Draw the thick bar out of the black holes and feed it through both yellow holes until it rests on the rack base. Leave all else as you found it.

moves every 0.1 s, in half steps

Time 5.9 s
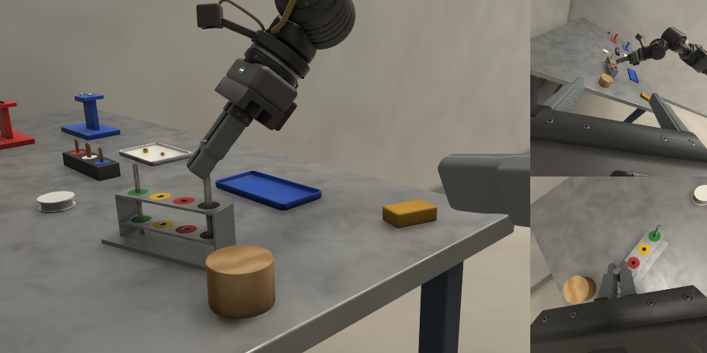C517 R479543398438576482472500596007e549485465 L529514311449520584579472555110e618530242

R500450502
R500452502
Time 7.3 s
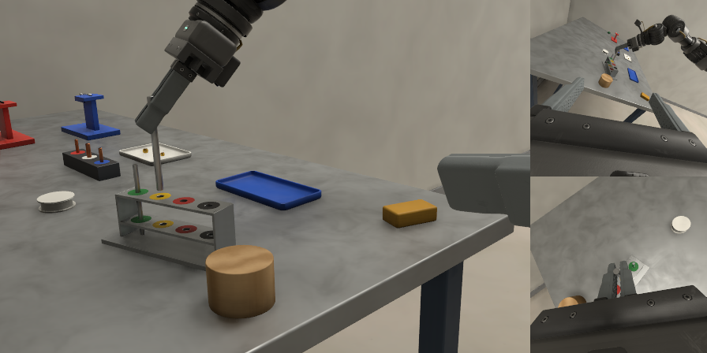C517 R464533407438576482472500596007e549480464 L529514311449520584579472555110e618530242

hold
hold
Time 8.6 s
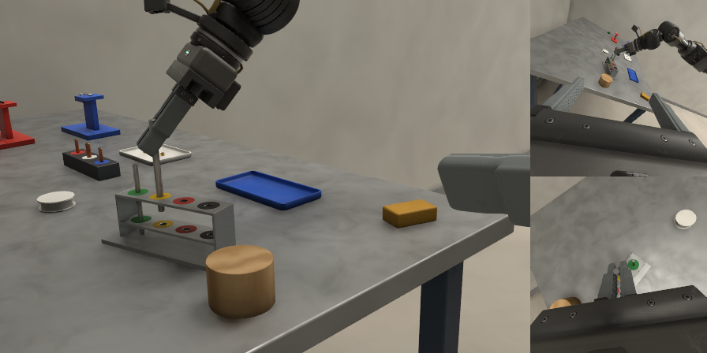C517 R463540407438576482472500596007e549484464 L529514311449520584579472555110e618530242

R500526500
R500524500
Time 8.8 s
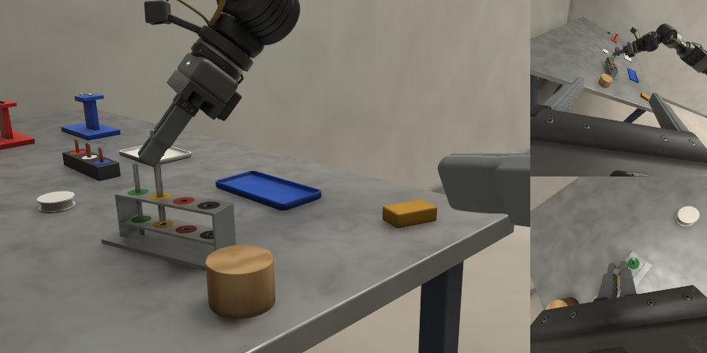C517 R463543407438576482472500596007e549486464 L529514311449520584579472555110e618530242

R500524500
R502524500
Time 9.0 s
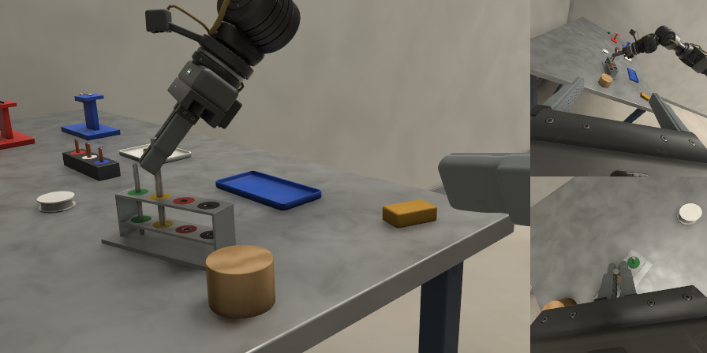C517 R463546407438576482472500596007e549487464 L529514311449520584579472555110e618530242

R500522500
R500516500
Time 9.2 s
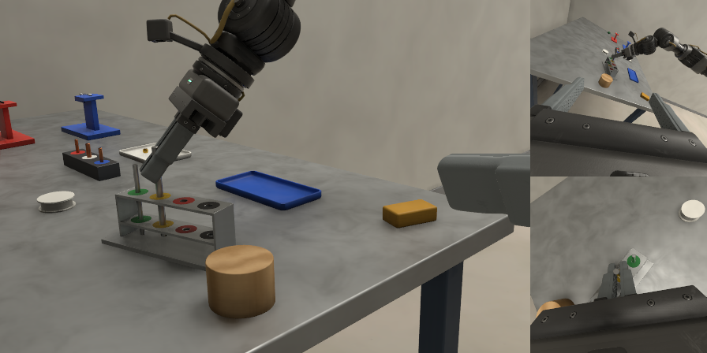C517 R463548407438576482472500596007e549489464 L528514311449520584579472555110e618530242

R500510500
hold
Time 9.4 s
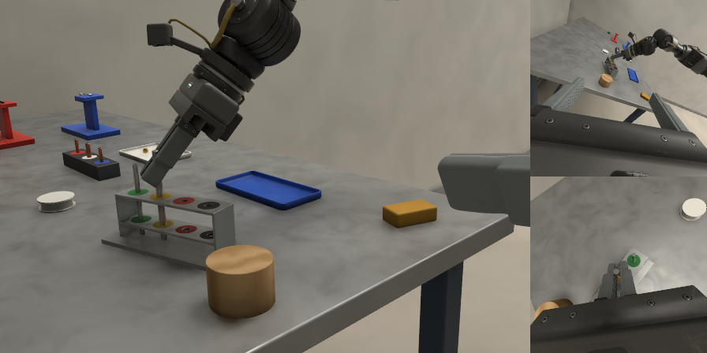C517 R463549407438576482472500596007e549490464 L529514311449520584579472555110e618530242

R500502500
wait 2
R500502500500500500521
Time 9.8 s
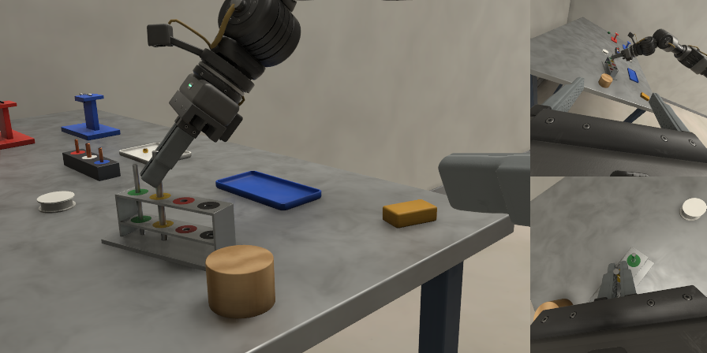C517 R463549407438576482472500596007e549490464 L529514311449520584579472555110e618530242

hold
hold
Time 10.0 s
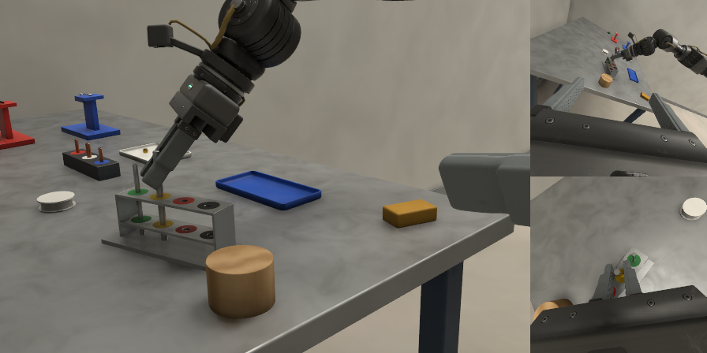C517 R463549407438576482472500596024e549490464 L529514311449520584579472555110e618530242

hold
hold
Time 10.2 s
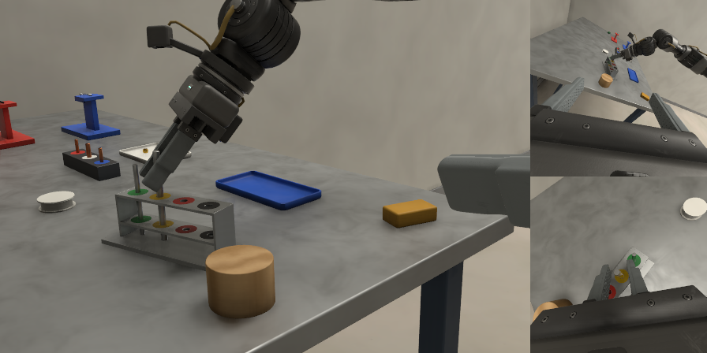C517 R463549407438576482472500596028e549490464 L529515311449520584579472555110e618530242

hold
R507492503
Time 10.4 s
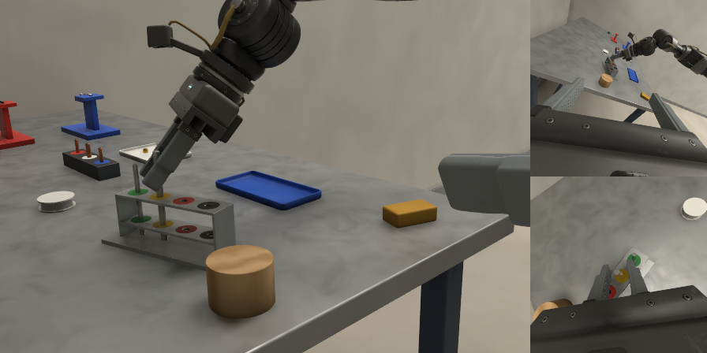C517 R463549407438576482472500596028e549490464 L529514311449520584579472555110e618530242

R515482506
R528464510
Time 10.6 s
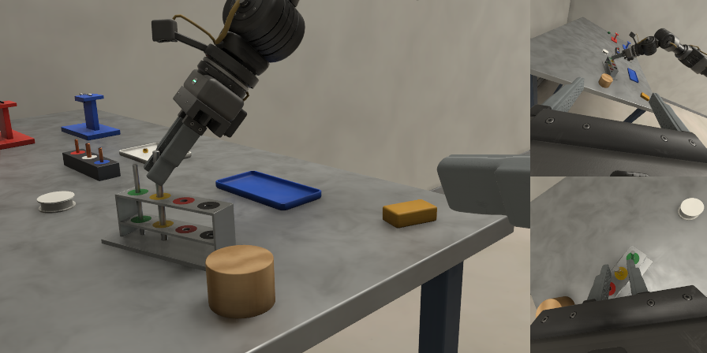C517 R465547408438576482472500596028e549489466 L528515311449520584579472555110e618530242

R542448511
R553434516
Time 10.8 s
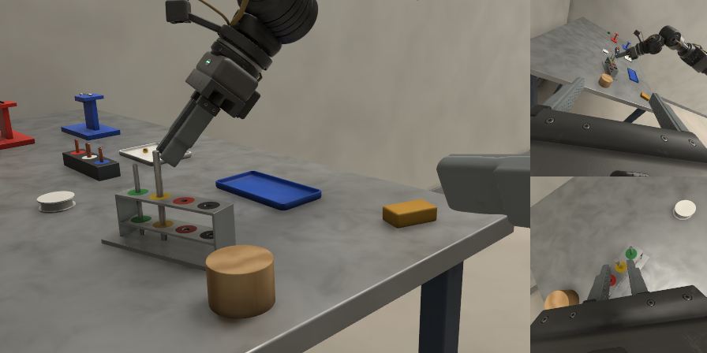C517 R470541409437576482472500596028e550486470 L528514311449520584579472555110e618530242

R558428517e516450546
R554434517
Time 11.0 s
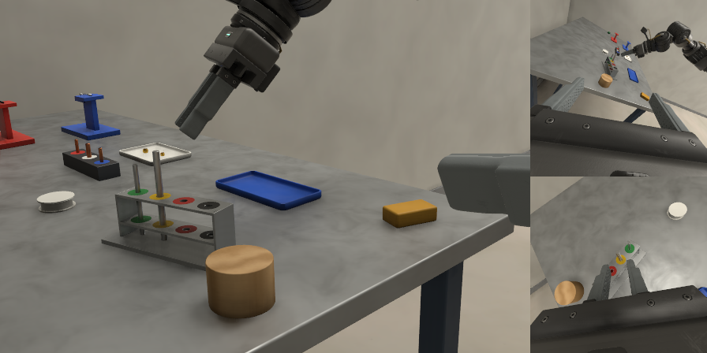C517 R476533411437576482472500596028e551481475 L529514311449520584579472555110e618530242

R541450514
R526470508
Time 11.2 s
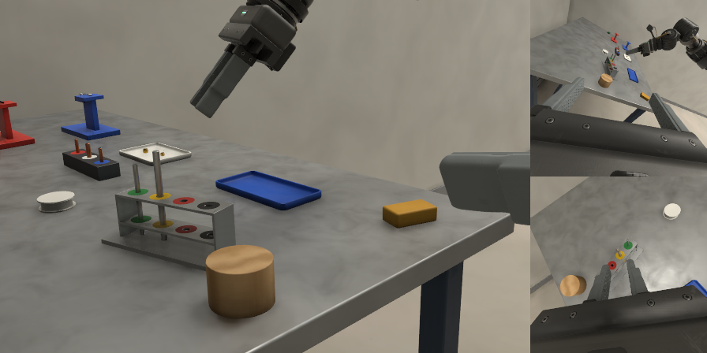C517 R480529412437576482472500596028e552478478 L529514311449520584579472555110e618531242

hold
hold
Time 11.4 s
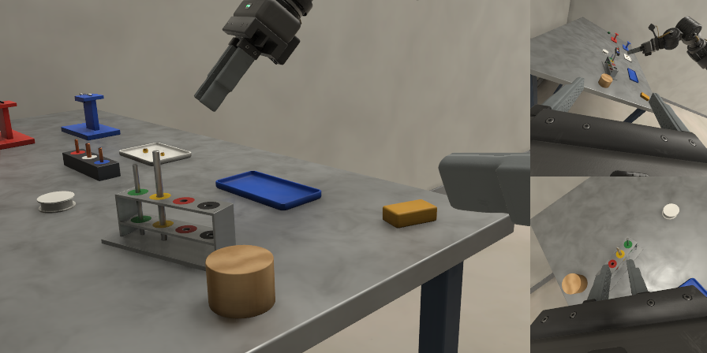C517 R480528412437576482472500596028e553476478 L529514311449520584579472555110e618530242

hold
hold
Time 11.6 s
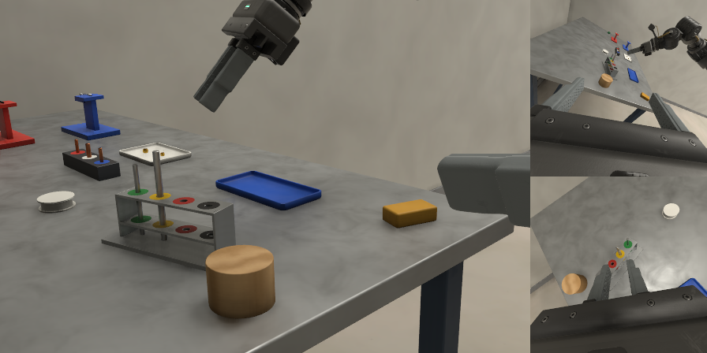C517 R480528412438576482472500596028e553476478 L529514311449520584579472555110e618530242

hold
hold
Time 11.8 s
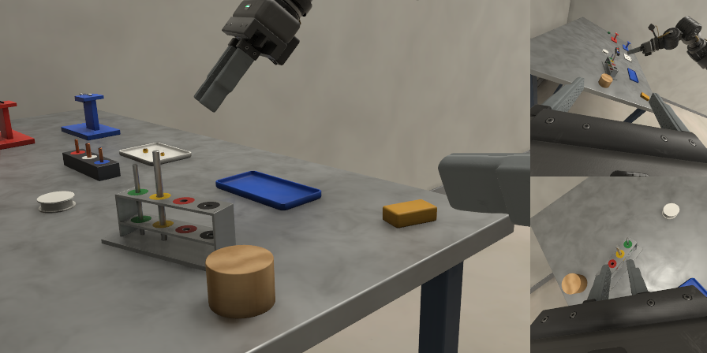C517 R480528412438576482472500596028e553476478 L529514311449520584579472555110e618530242

hold
hold
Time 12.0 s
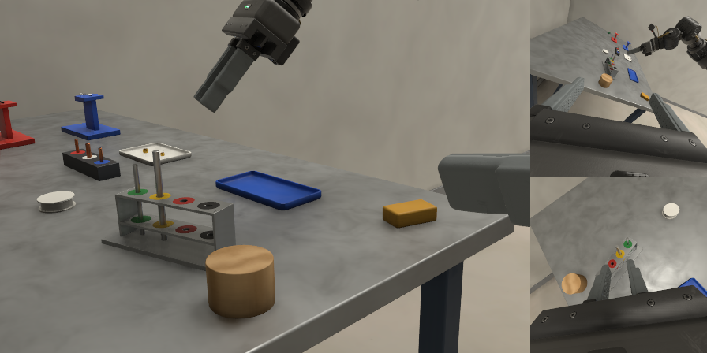C517 R480528412438576482472500596028e553476478 L529514311449520584579472555110e618530242

hold
hold
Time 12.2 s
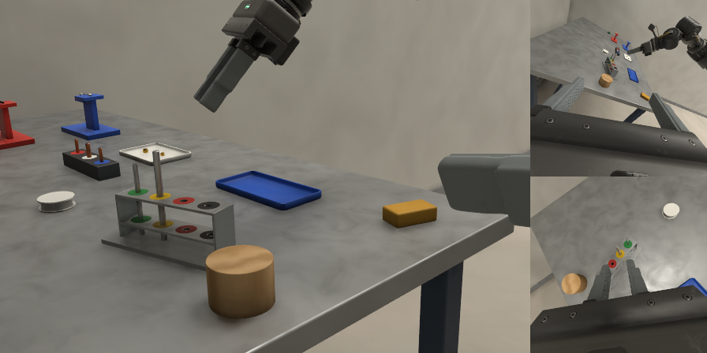C517 R480528412438576482472500596028e553476478 L529514311449520584579472555110e618530242

done
